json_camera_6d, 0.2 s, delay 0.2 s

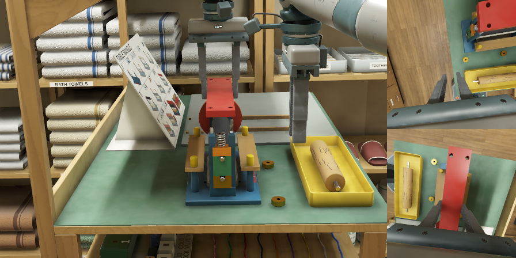R 60 -82 1218, 4 95 31, -100 2 5, 58. L 191 7 988, 3 95 31, 4 -31 95, 31. Base. Camera 504, -4 -95 -31
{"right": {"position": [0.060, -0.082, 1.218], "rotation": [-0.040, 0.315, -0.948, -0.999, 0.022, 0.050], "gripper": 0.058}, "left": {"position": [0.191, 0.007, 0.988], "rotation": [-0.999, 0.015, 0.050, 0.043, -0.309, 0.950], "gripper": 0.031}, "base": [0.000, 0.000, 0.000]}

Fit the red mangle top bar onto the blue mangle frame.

{"right": {"position": [0.060, -0.071, 1.223], "rotation": [-0.032, 0.305, -0.952, -0.999, 0.022, 0.041], "gripper": 0.047}, "left": {"position": [0.191, 0.006, 0.988], "rotation": [-0.999, 0.015, 0.050, 0.043, -0.308, 0.950], "gripper": 0.030}, "base": [0.000, 0.000, 0.000]}
